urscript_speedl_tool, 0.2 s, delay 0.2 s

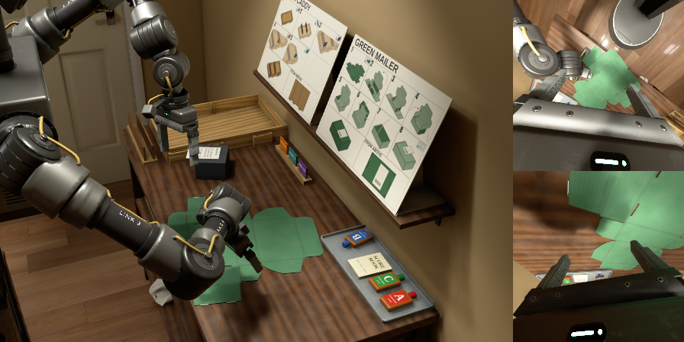R -36 1078 1225, 33 91 26, -61 0 79, 110. L -189 760 1232, 2 99 -14, -68 12 73, 110. Base. Camera 1969, 0 55 84, 100 0 0

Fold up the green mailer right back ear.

speedl(in_tool([0.000, 0.000, 0.000, 0.00, 0.00, 0.00]), a=5) # right
rq_move(0) # right
speedl(in_tool([-0.041, -0.089, 0.015, 0.27, 0.34, -1.42]), a=5) # left
rq_move(0) # left
set_base([0.000, 0.000, 0.00])
